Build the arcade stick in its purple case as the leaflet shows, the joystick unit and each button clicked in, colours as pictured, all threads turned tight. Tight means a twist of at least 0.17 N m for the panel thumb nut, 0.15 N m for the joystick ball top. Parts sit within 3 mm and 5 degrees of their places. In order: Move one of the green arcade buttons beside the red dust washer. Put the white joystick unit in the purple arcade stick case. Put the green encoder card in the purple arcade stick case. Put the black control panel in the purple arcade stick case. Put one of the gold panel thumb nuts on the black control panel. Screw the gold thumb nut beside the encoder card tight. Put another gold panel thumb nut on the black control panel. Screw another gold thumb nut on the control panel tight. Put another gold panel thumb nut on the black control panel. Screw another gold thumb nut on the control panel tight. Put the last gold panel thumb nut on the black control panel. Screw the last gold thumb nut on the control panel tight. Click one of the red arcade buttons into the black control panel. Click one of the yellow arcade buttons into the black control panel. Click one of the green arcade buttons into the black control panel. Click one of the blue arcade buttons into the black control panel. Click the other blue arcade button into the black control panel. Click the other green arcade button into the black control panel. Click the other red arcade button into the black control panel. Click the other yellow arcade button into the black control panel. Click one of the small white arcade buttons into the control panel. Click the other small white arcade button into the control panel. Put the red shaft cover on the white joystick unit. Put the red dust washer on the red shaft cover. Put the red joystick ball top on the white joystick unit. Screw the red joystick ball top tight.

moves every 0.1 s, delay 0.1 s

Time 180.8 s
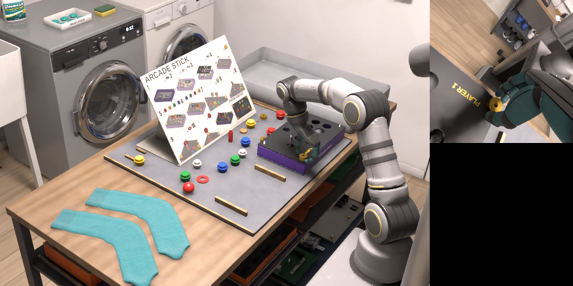C534 R571736589485598514572521434032t513517604i518561605m503561605e593663532

hold
hold
R500500501498482498500e501500501
R500500502497465495500
R500500502496451493500
R499500502497448492500
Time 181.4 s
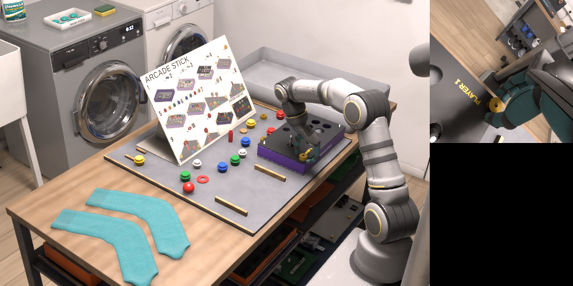C534 R571737590486599506591516461032t513517604i518561605m503561605e593663532

R498500502498447491500
R498500501500447491500
R498500501502448491500
R499500500503448492500
R499500500502448495500
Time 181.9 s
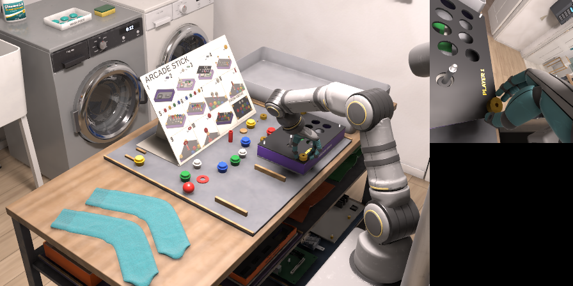C534 R571737590497600499595504532032t513517604i518561605m503561605e594657522

R499500500501448498500
R500500500500448500500
R500500500500448500500
R500500500500448500500
R499500500500449500500
